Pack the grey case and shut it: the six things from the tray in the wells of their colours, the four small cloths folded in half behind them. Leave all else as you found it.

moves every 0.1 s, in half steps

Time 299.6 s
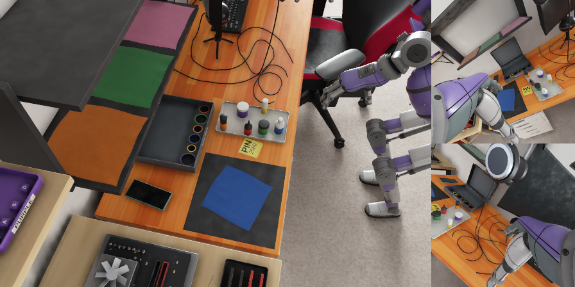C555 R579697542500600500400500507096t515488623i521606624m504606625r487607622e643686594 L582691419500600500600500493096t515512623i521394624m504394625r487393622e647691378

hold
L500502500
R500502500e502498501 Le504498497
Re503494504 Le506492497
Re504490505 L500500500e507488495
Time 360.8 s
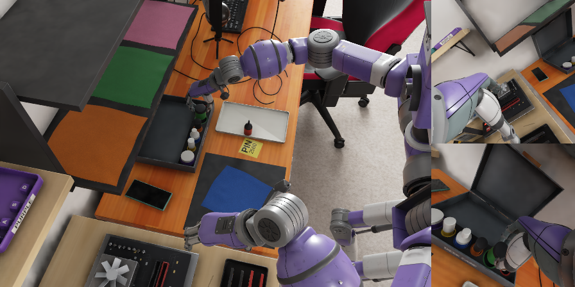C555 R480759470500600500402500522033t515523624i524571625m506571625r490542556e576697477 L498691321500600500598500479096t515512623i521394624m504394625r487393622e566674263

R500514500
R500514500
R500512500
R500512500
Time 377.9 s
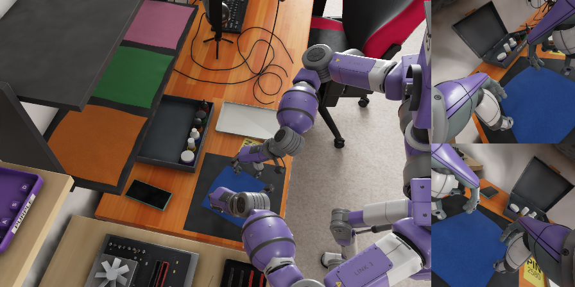C555 R520771409499600495405500532043t515518625i524577625m506576626r490540566e575708472 L502771377503600504578500437044t515483624i524424625m506423625r490460566e544705291

R498522499 L502522501
hold
L500502500
hold
R500500500
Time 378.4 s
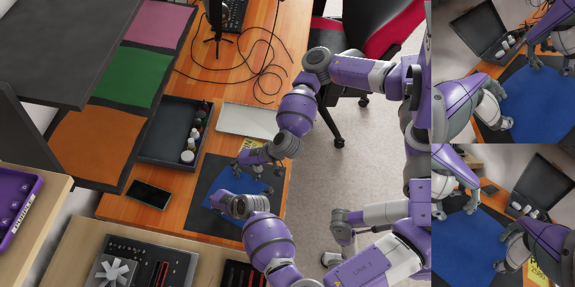C555 R520774409498600495405500532043t515518625i524577625m506576626r490540566e576709471 L503774378503600504578500437044t515483624i524424625m506423625r490460566e545707291

R500502500 L500502500
R500506500 L500506500
R501510498 L500510500
R501512498 L501510498e499498502
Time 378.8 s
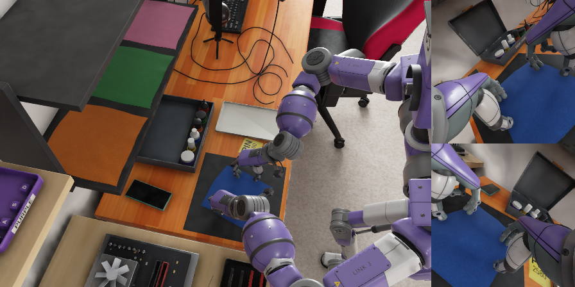C555 R520776409499600495405500532043t515518625i524577625m506576626r490540566e576710471 L503776378503600504578500437044t515483624i524424625m506423625r490460566e545707292

R500510500 L501508498
R500506500 L498506499
R501504498 L500506500
R500504500 L500506500
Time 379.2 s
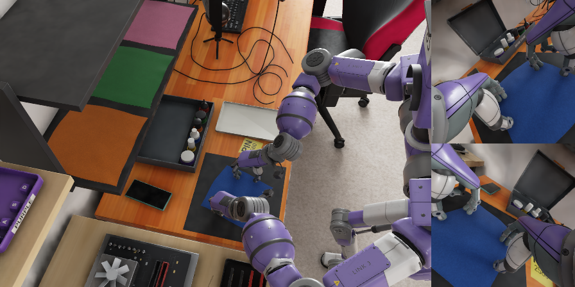C555 R520777409498600495405500532043t515518625i524577625m506576626r490540566e576711470 L503777377503600504578500437044t515483624i524424625m506423625r490460566e545707292

R500504500
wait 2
R500504500t500499499 L500504500
R500506500t500501499i500498500m500499500 Lt500498500i500502500m500502500
Rt500503499i499500500 L500504500t500493499i500503500m500503500r500500499
Rt500508499i499498500m500497499r500500499 Lt501486498i499506499m500506499r500500497
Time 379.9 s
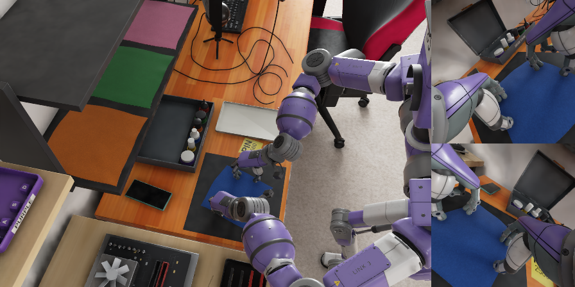C555 R520777409498600495405500532042t515518624i524576625m506575625r490540566e576711470 L503777377503600504578500437042t515482624i524426625m506424625r490460566e545708292

Rt501513498i499495499m500495499r500500497 Lt501482497i499508499m500508498
Rt501518497i499492499m500492498 Lt501484497i499508499m500510498r500500497
Rt501518496i499491499m500490498r500500497 Lm500508499r500500497
Rt501514496i500493499m500490498r500500497 Lt500497500i500504500r500500497
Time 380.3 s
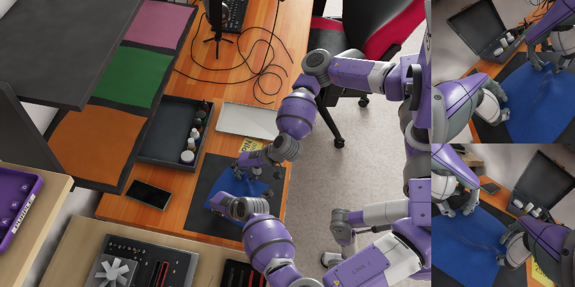C555 R520778409498600495405500532019t516535621i523568624m506570623r490540563e576711470 L503777378503600504578500437015t516463621i523434624m506432623r490460562e545708292

Rt501508498i500494499m500492499 Lt499514503i501495501m500497502r500500504
Rt500501501r500500497 Lt499512503i501496501m500499502
Rt499497502i500498500m500497500r500500497 Li501496501m500498502
Rt499495502i500500501m500499501 Lt499505501
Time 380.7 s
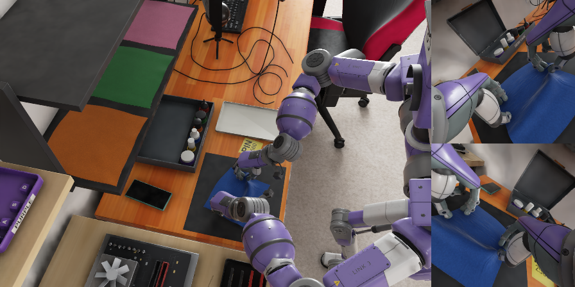C555 R520778409498600495405500532007t516541620i523564623m506563623r490540560e576711470 L503777377503600504578500437025t516472624i524431625m506433624r490460566e545708292

Rt499496502r500501497 Lt499501501m500499501
Rt500495502m500501501 Lt500493499i499503500m500503500r500500499
Rt500496502i501501501m500501501r500502500 Lt501485496i499507498m500506498r500500497
Rt500497501r500501502 Lt501481494i499509497m500508497
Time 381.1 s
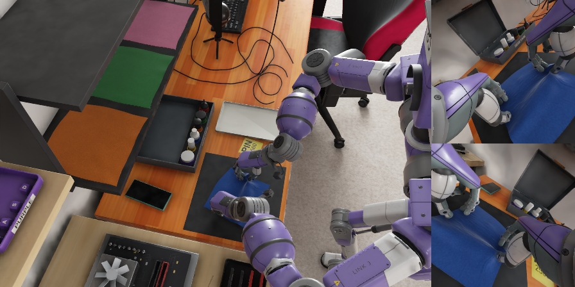C555 R520777409498600495405500532013t516536623i523564624m506563624r490542557e576711470 L503777377503600504578500437019t516467623i523434625m506434625r490460565e545708292

Rt500499500i501500500m500499501 Lt501484495i499508498m499509497r500500497
Li500505499m499507498r500500497
Rt500499501m500500501r500499501 Lt500496499i500503500r500500497
Rt500498501r500499502 Lt498515505i501494502m501494503r500500504
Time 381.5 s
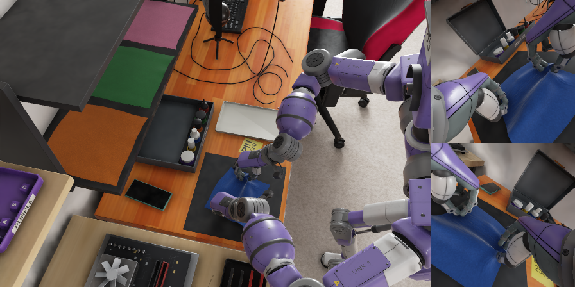C555 R520777409498600495405500532013t516535623i524564624m506562624r490542559e576711470 L503778377503600504578500437000t517453619i523441623m506443622r490460561e545708292

Rt500503499i499498500m500498500 Lt499511505i501496502m501496503r500500504
Rt501510497i499495499m500495499r500500501 Lt499514505i501497502m501496503r500500504
Rt501516494i499492498m499492497r500501498 Lt500501502i501501501m500501502
Rt501514495i499493498 Lt500498501i500503500m500503501r500500501
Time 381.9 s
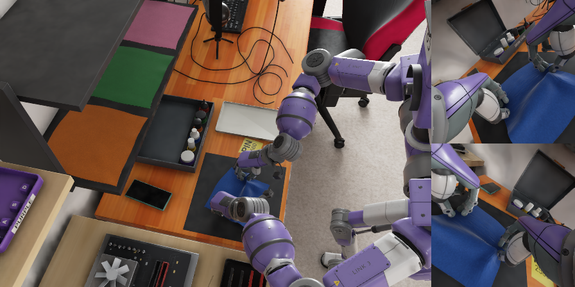C555 R520777409498600495405500532004t516541621i523561624m506560624r490541560e576711470 L503777377503600504578500437010t515464624i524438625m506440624r490460565e545708292

Rt501511495i499493498m499493497r500501497 Li500504500m500503501
Rr500501497 Lt500496500i500504500m500504500
Rt502510497m500493498 Lt500495500i500504500m500505500
Li500504500m500505500
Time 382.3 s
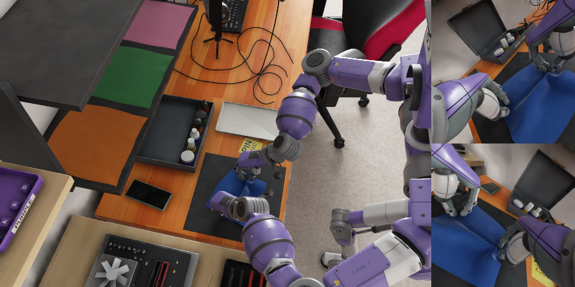C555 R520777409498600495405500532000t515543621i523557623m505559624r490543556e576711470 L502777378503600504578500437003t515461624i524443625m506443626r490460566e545708292

Rt502510496 Lt500496500i500504500m500501500
Rt502511496i499494499m500492497 Lt500495500i500504500
Lt500495500i500504500
Li500505500
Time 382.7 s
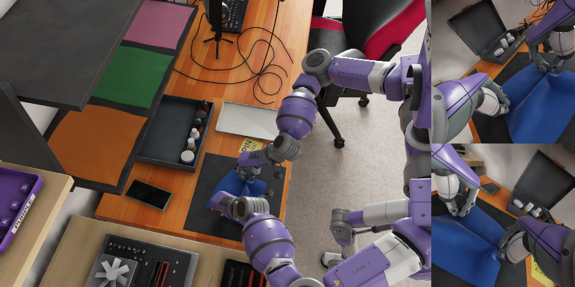C555 R520777409498600495405500532000t516543621i523557624m506559624r490543556e576711470 L502777378503600504578500437000t515457625i524447626m507443626r490460566e545708292

Rt502512495i499494498m500491496 Lt500496500i500505500
Rt502513495 Li499505499
Lt501489497i498507498m499507498r500500499
Lt502481493i496510496m499510496r500500497
